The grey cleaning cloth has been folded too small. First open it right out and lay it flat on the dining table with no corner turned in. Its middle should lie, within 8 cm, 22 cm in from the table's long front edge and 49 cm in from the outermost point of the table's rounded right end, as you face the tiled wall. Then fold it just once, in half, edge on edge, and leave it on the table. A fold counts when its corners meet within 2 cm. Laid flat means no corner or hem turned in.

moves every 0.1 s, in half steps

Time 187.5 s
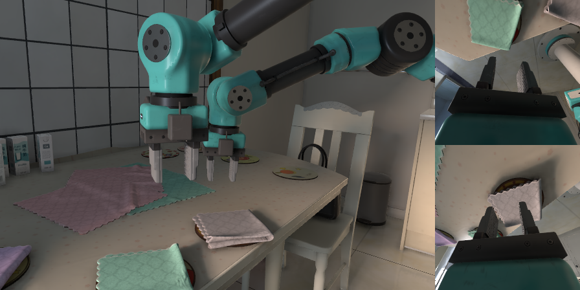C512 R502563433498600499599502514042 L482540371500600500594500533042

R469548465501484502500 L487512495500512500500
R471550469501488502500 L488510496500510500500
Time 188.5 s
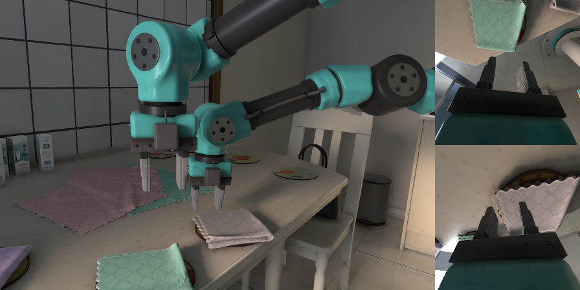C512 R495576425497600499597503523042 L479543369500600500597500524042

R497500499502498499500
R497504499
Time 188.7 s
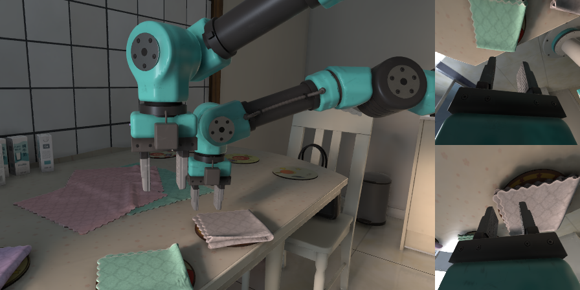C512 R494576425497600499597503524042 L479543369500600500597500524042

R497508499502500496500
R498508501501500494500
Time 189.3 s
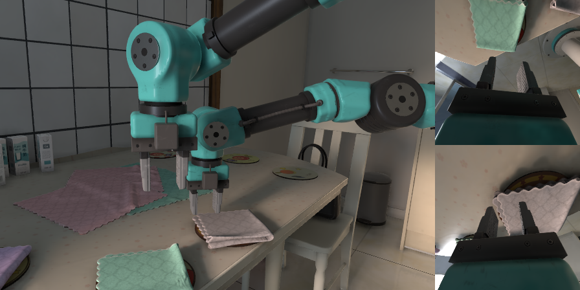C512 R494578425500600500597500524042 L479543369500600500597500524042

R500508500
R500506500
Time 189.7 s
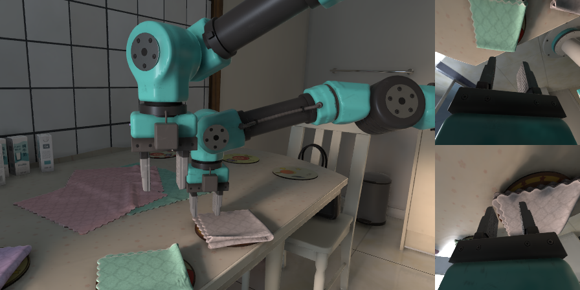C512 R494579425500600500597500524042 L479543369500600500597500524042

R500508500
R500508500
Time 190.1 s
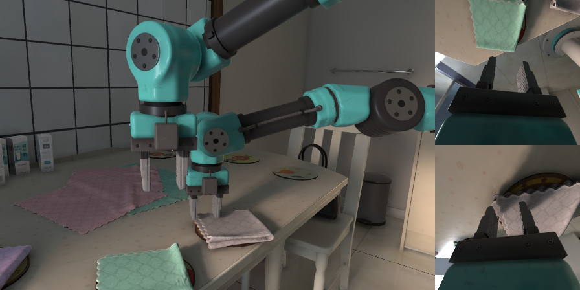C512 R494581425500600500597500524042 L479543369500600500597500524042

R500506500
R500508500
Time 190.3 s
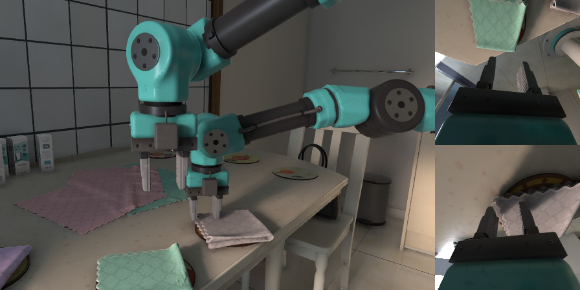C512 R494582425500600500597500524042 L479543369500600500597500524042

R500508500
R500506500
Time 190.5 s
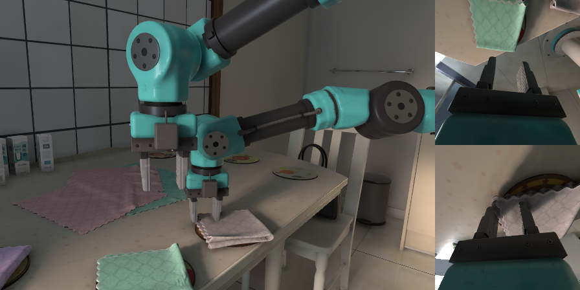C512 R494583425500600500597500524042 L479543369500600500597500524042

R500506500
R500500500
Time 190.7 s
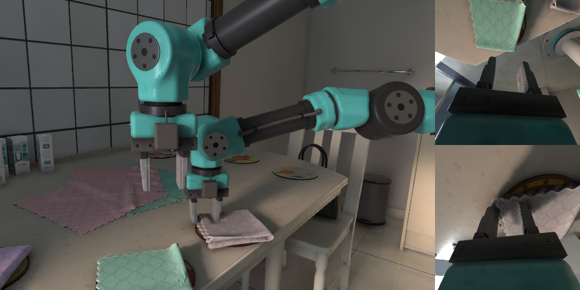C512 R494583425500600500597500524042 L479543369500600500597500524042

hold
hold
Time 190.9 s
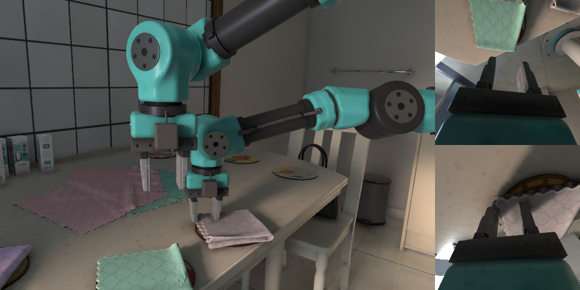C512 R494583425500600500597500524042 L479543369500600500597500524042

hold
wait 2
R500500500500500500491
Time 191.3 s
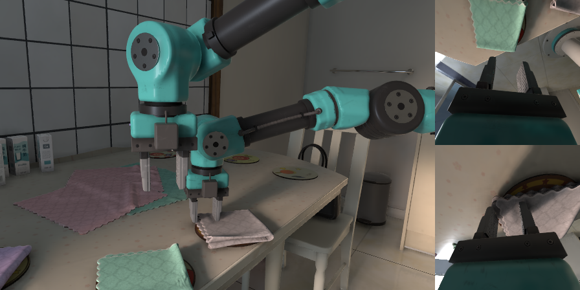C512 R494583425500600500597500524042 L479543369500600500597500524042

R504500502
R507500503500500500485
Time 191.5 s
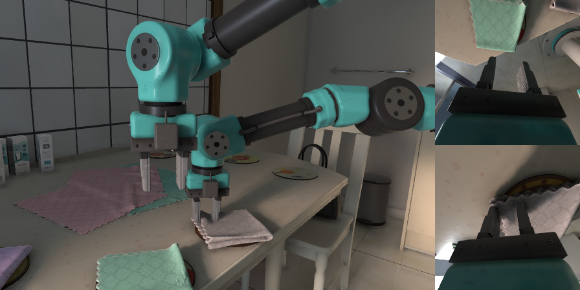C512 R494583425500600500597500524029 L479543369500600500597500524042

R509500503
R511502502500500500490
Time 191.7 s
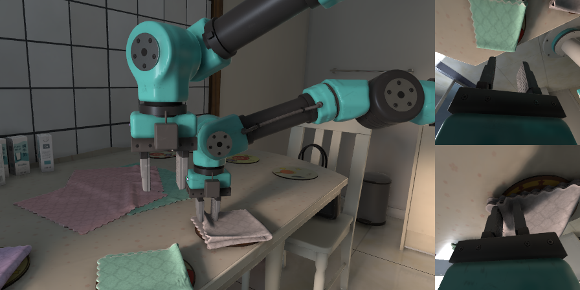C512 R496583425500600500597500524019 L479543369500600500597500524042

R511502502
R511500502500500500493
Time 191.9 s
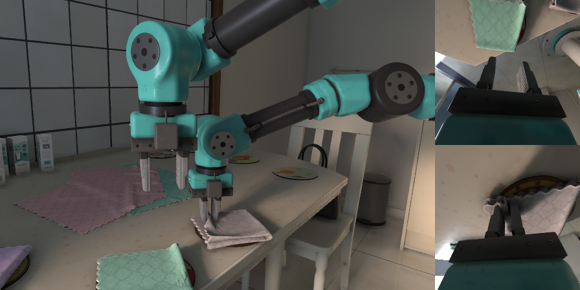C512 R497583426500600500597500524010 L479543369500600500597500524042

R512500504500500500493
R509500503
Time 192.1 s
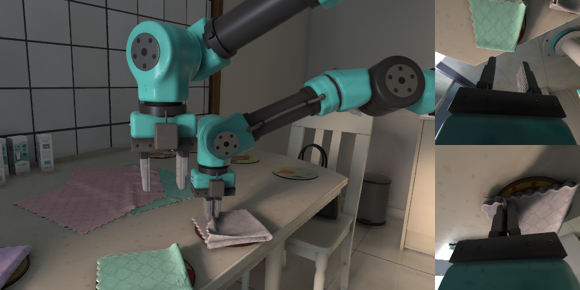C512 R498583426500600500597500524006 L479543369500600500597500524042

R506502501500500500495
hold
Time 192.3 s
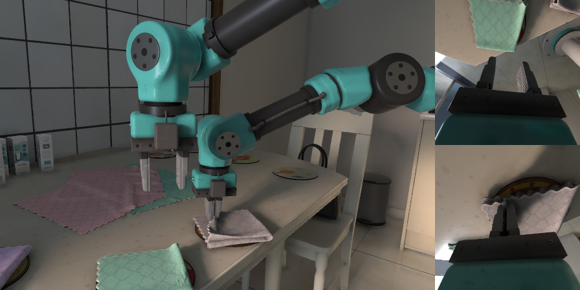C512 R498583426500600500597500524004 L479543369500600500597500524042

hold
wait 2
R502494499 L502504506
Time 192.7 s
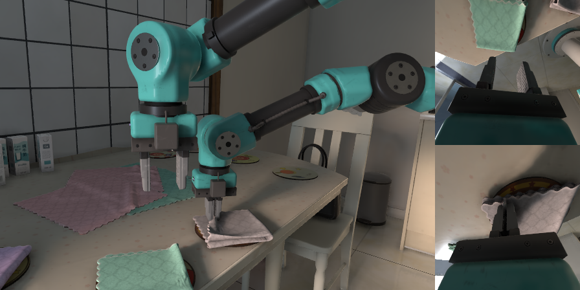C512 R498583426500600500597500524004 L479543369500600500597500524042

R504486495 L503510515
R509474489501502502500 L505518525
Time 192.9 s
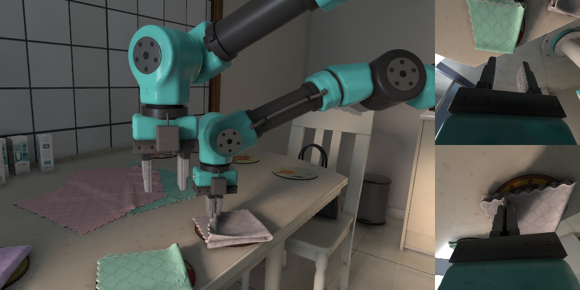C512 R499581425500600500597500524004 L479545371500600500597500524042

R513466484503502505500 L508524533
R516460484509500513500 L509528542
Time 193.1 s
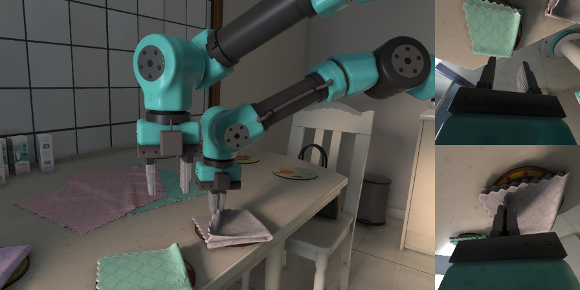C512 R501577424497600502597503524004 L480547375500600500597500524042

R523462484514500520500 L511532548
R530464484515500526500 L512534550
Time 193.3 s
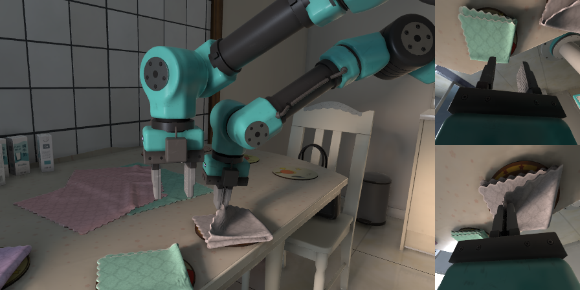C512 R503573422491599507597508524004 L481550379500600500597500524042

R532468483516500528500 L511534551
R532478483516500528500 L512536557
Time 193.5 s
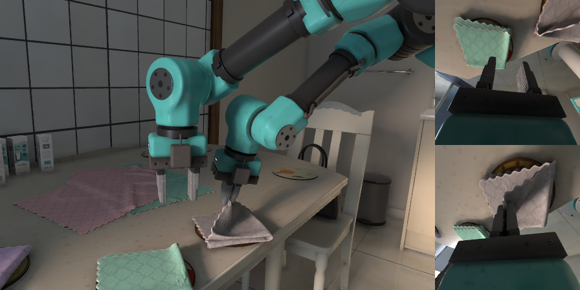C512 R507569420478596515595518525004 L482555386500600500597500524042

R532490483516500528500 L515534560
R530500484515500526500 L514534563
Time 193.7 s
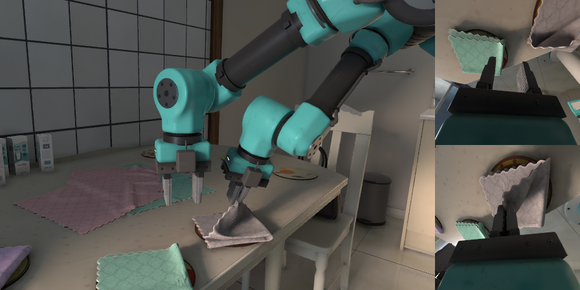C512 R511569418468593520593526527004 L484558393500600500597500524042

R529506485514500524500 L514532563
R529510485514500524500 L515536568
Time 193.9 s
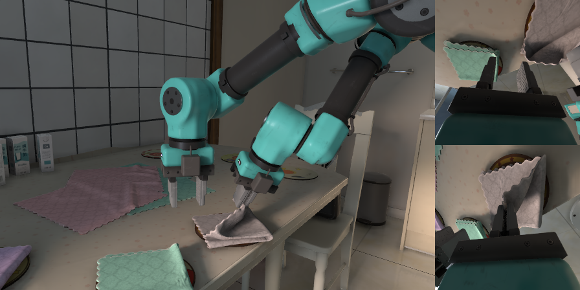C512 R514569417460588525590533528004 L486562400500600500597500524042

R530510484515500526500 L515536572
R530510484513500525500 L516544574
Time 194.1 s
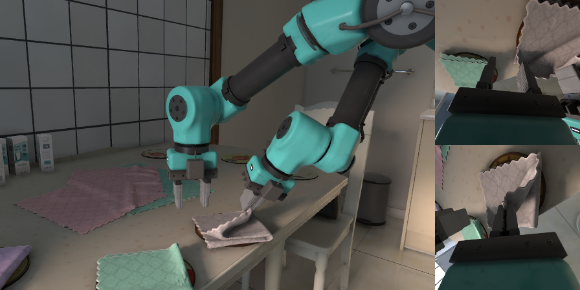C512 R517570415454584529588538530004 L487565406500600500597500524042

R523508487509500520500 L515544568
R513504491506500513500 L513546554
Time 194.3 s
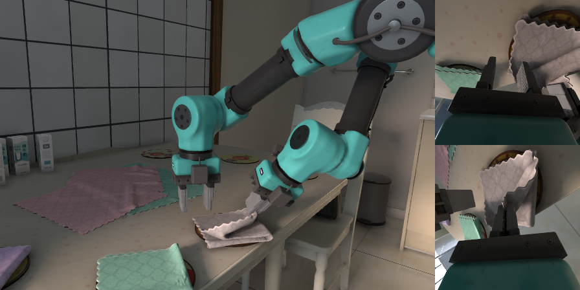C512 R520571413447578533584544532004 L489571415500600500597500524042

L511546544
R500500500501500502500 L508540533
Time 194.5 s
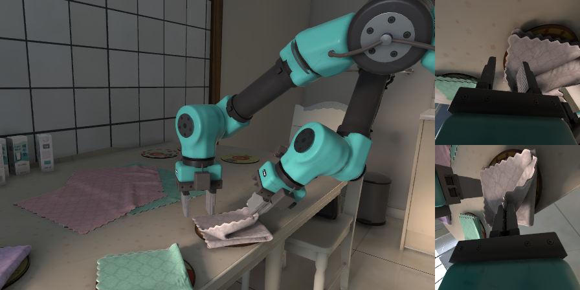C512 R520571413446577533584545532004 L490576420500600500597500524042

R498500501 L504530524
L502516513
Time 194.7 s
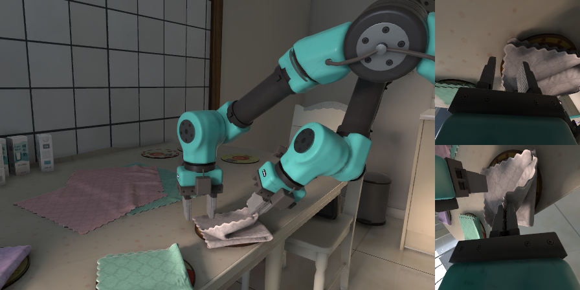C512 R520571413446577534584545532004 L491579422500600500597500524042

L502508506
hold
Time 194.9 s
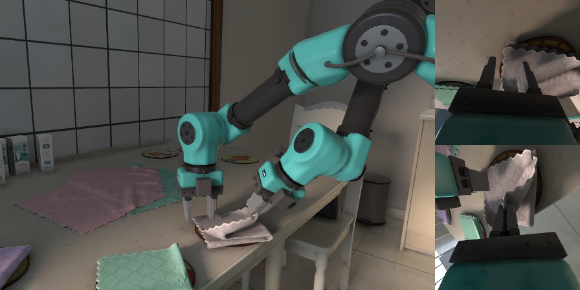C512 R520571413446577534584545532004 L491580422500600500597500524042

hold
hold
L498502501
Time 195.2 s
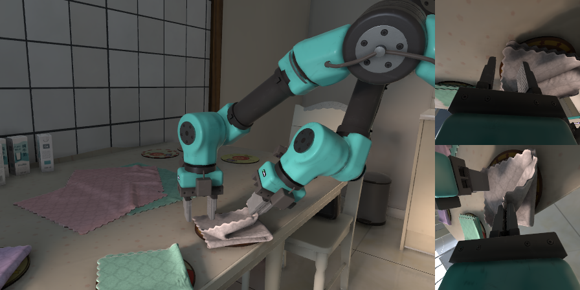C512 R520571413446577534584545532004 L491580422500600500597500524042

L498506504
L497508507
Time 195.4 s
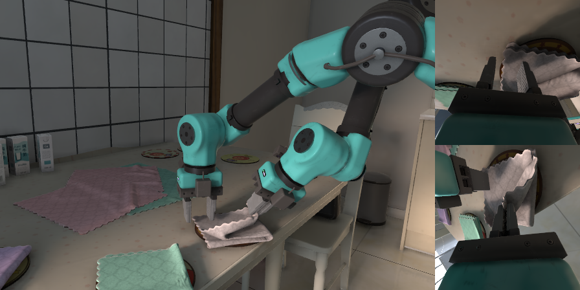C512 R520571413446577534584545532004 L490580423500600500597500524042

L497506507
L499506503
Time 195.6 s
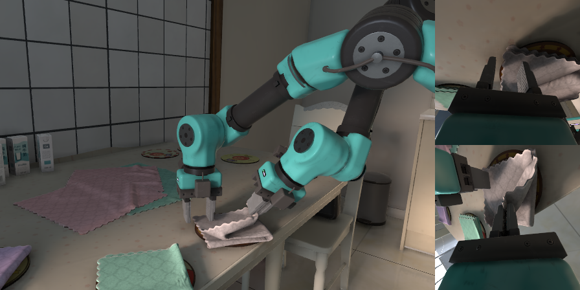C512 R520571413446577534584545532004 L490581423500600500597500524042

L500506500
L500508500
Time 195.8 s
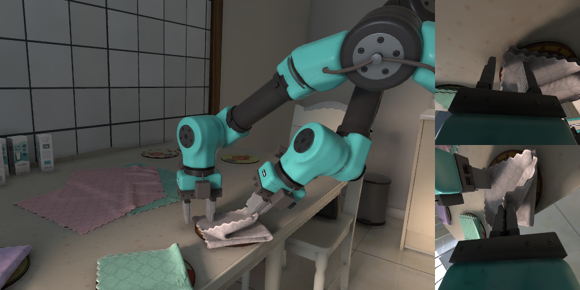C512 R520571413446577534584545532004 L490582423500600500597500524042

L500508500
L500506500
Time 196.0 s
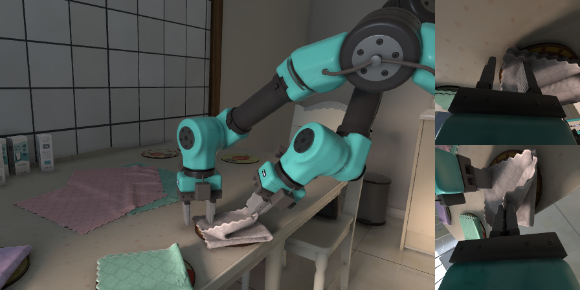C512 R520571413446577534584545532004 L490582423500600500597500524042

L500500500
hold
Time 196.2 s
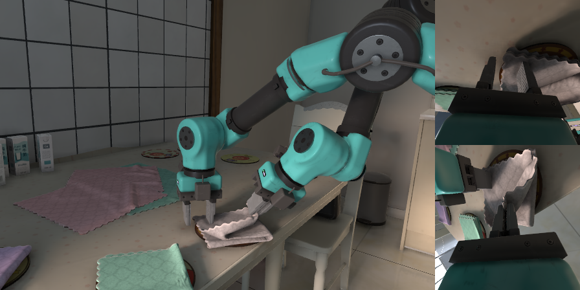C512 R520571413446577534584545532004 L490582423500600500597500524042

hold
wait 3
L504500502500500500490
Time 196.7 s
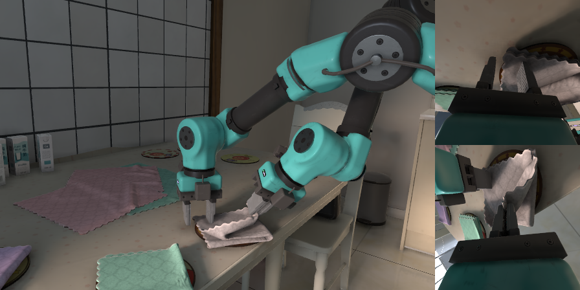C512 R520571413446577534584545532004 L490582423500600500597500524042

L508500502500500500481
L511500502
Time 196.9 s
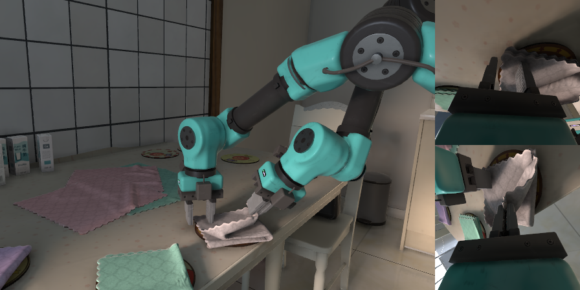C512 R520571413446577534584545532004 L491582424500600500597500524033

L509500503500500500481
L509500503
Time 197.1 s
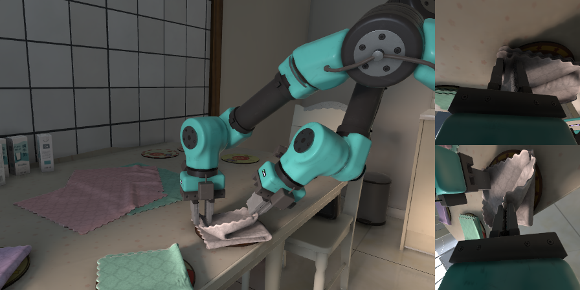C512 R520571413446577534584545532004 L492582424500600500597500524015

L511502502500500500493
L512502504500500500493
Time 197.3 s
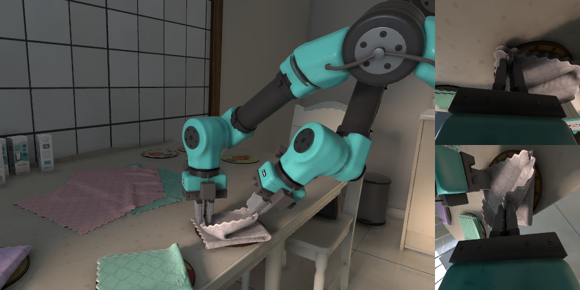C512 R520571413446577534584545532004 L493582424500600500597500524006

L509500503
L507500503
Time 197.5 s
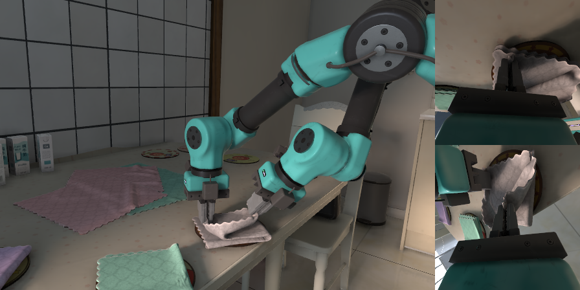C512 R520571413446577534584545532004 L495582425500600500597500524005

hold
hold
